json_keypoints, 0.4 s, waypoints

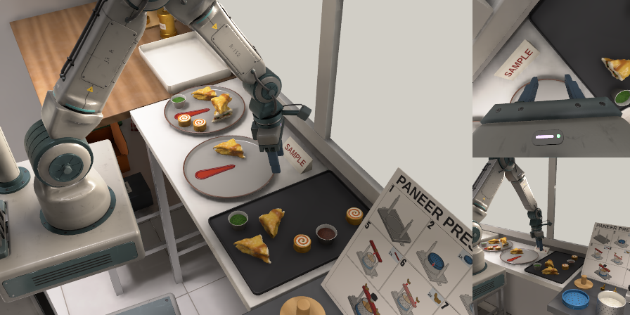R 543 0 924, 14 -8 -99, -53 -85 -1, 54. Base. Camera 136 -875 1768, 24 72 -65, 93 -36 -5
{"arm": {"points": [525.8, 8.9, 1042.3, 562.3, 31.1, 924.2, 523.4, -32.0, 923.6]}, "base": [0.0, 0.0, 0.000]}

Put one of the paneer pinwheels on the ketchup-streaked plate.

{"arm": {"points": [583.9, -125.6, 1040.2, 625.2, -101.5, 924.1, 596.8, -170.1, 923.5]}, "base": [-0.2, 0.0, -0.001]}
